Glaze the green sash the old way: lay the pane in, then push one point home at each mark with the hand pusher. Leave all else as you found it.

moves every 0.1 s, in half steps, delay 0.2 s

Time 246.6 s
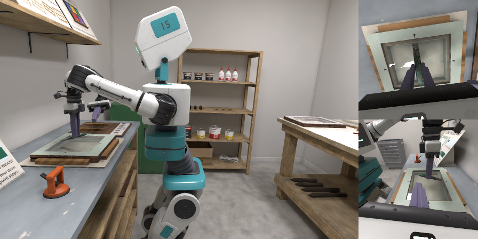C512 R381569545510540409401512495000e445545632 L374582510500600500489500599022e415506447

L503500497500440500500
L504498499500438500500
L502498499500438500500
R500500500 L501500497498440501500
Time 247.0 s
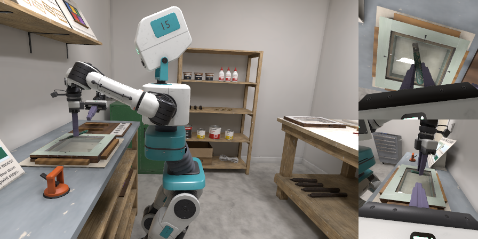C512 R374569550505540408400500494000e443546631 L375581510500600500447500585022e416504447

L501500497500440500500e508482506
L502500499500440500500
L504500499500440500500
L502500499500440500500
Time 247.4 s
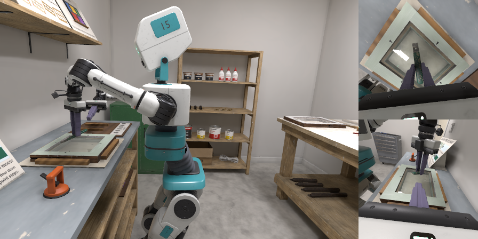C512 R374569550505540408400500495000e443546631 L375581509500600500414500551022e417501448

L501502497500440500500
L501510497500450500500
L504518499500464500500
L502524499500480500500
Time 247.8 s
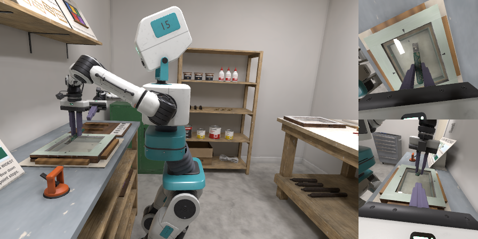C512 R374569549505540408400500495000e443546631 L376582509500600500400500508022e418499449

L500524500
L500516500
L500506500500500500500
hold
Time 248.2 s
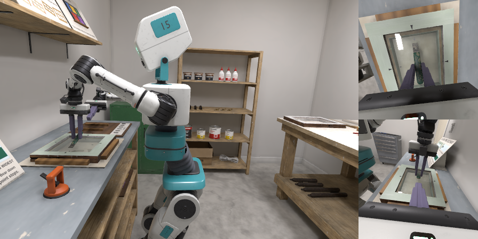C512 R374569549505540408400500495000e443546631 L376587509500600500400500495022e418500449

hold
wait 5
L501504497
L502508493
L502508493
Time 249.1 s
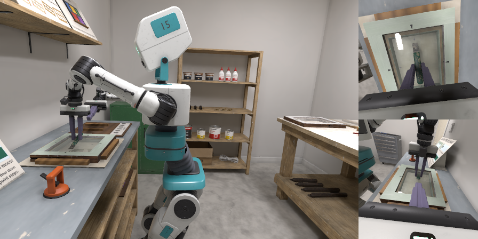C512 R374569550505540408400500495000e443546631 L376587509500600500400500495022e418500449

L500504494
hold
hold
hold
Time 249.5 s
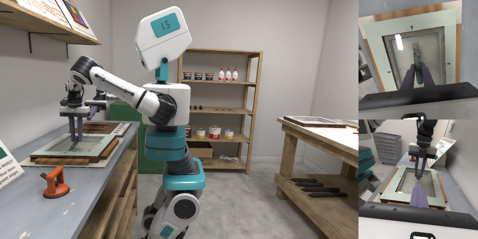C512 R374569550505540408400500495000e443546631 L376588507500600500400500495022e418500448

hold
hold
L500500500
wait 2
L499500498
L501500496
L501500496
L501500496
L501502496
L500502494
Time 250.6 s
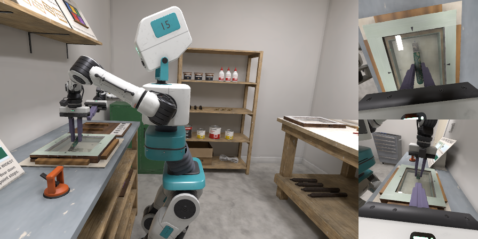C512 R374569549505540408400500495000e443546631 L376589507500600500400500495022e418500447

L499502492
L499500492
L501500491
L501500491
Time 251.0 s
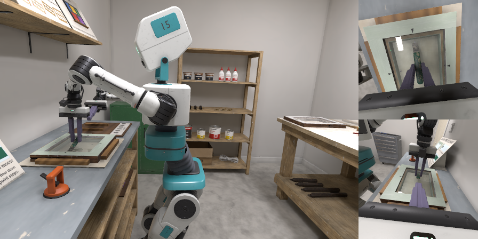C512 R374569550505540408400500495000e443546631 L376589505500600499400500495022e418500446

L500500494
hold
hold
hold
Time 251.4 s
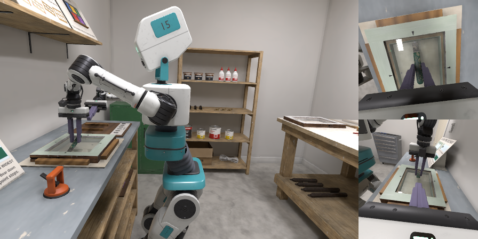C512 R374569549505540408400500495000e443546631 L376589504500600500400500495022e418500445

L499500496
L501500489
L499500485
L500502487
hold
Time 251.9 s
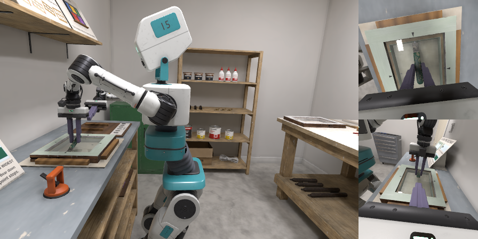C512 R374569550505540408400500495000e443546631 L376589502500600500400500495022e418499443

L501502497
hold
hold
R500508481 L499502492500498500500
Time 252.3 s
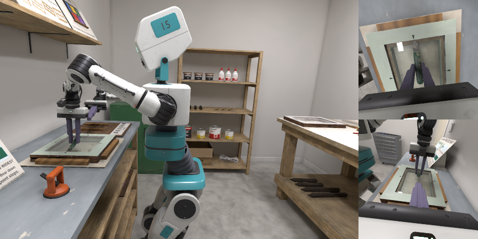C512 R374569550505540408400500495000e443546631 L377589501500600499400500495022e418499443

R501518460498500501500 L501504485
R502526441 L500504481497500499500
R501530426 L501508477
R501532420e479512482 L501508477493498498500
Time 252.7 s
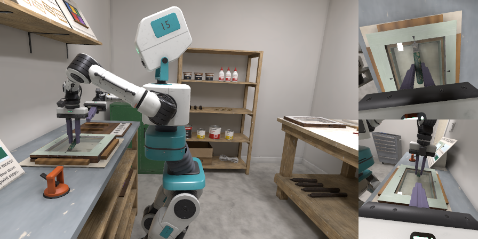C512 R375571544505539408400500495000e442548629 L377588500499600500400499495022e418499441

R501532420e479512480
R501532420e475518475
R502532423500502500500e477518476
R502526441 L501508479493500498500
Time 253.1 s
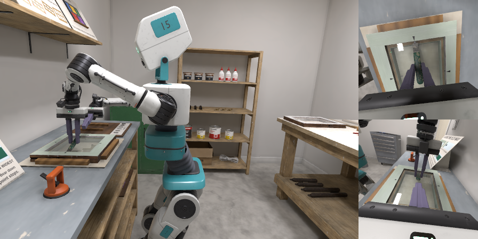C512 R375579527505539408400500494000e436551624 L377589500500600500400500495022e418499441

R501514464
R501506483
R500502494
hold
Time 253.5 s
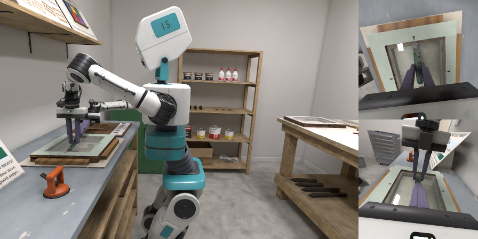C512 R376583516504539408400500495000e434553621 L377589500500600500400500495022e418499441

hold
hold
hold
hold
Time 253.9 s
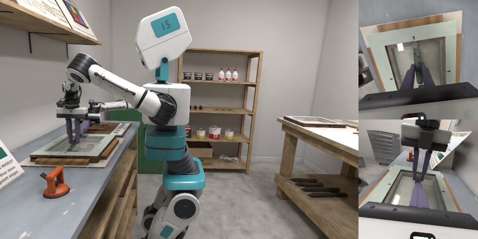C512 R376583515504539408400500495000e434554621 L377589500500600500400500495022e418499441

R499498496
hold
hold
hold
R502502493 L499508477
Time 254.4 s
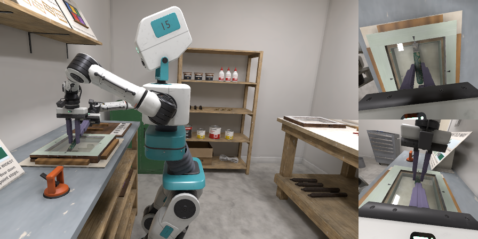C512 R375583515504539408400500495000e434553621 L377589500500600500400500495022e418499441

R504502486 L498508475
R504504486500498500500
R503502489 L500510473
R502502487499498498500
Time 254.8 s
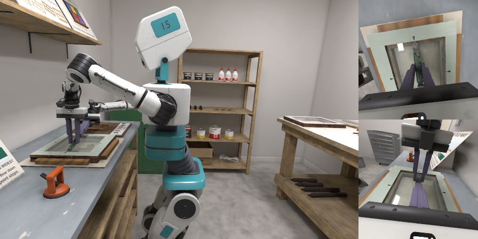C512 R376583514505539408400500495000e433554621 L377588500500600500400500495022e418499441

R503504484 L498510473
R505504482 L497510472491498499500
R506504481
R506506481
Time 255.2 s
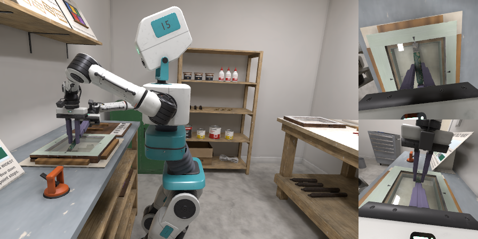C512 R376583513505538408400500495000e433554620 L377589499500600499400500494022e418499441

hold
hold
R506506479499498498500
R506506475 L497506472
